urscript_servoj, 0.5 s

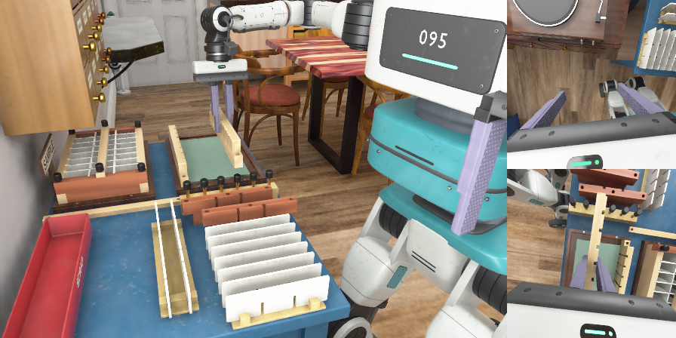R joints 95 110 -96 118 -83 86 -69, 275 -472 876, 4 17 -98, 97 -22 1, 20. L joints 109 69 -80 124 112 -108 60, 330 290 1030, 0 0 -100, 0 -100 0, 128. Torso joints 317. Base. Camera 676 406 1263, -43 -77 -47, -87 49 0
servoj([1.6653, 1.9176, -1.6742, 2.0622, -1.4455, 1.5042, -1.2058]) # right
rq_move(216) # right
servoj([1.8994, 1.2052, -1.3944, 2.1695, 1.9559, -1.8931, 1.0387]) # left
rq_move(0) # left
set_torso([0.317])
set_base([0.000, 0.000, 0.0000])

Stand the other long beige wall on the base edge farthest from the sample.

servoj([1.6414, 2.1675, -1.7421, 1.9879, -1.4827, 1.4767, -1.5329]) # right
rq_move(238) # right
servoj([1.8979, 1.2063, -1.3954, 2.1708, 1.9543, -1.8919, 1.0381]) # left
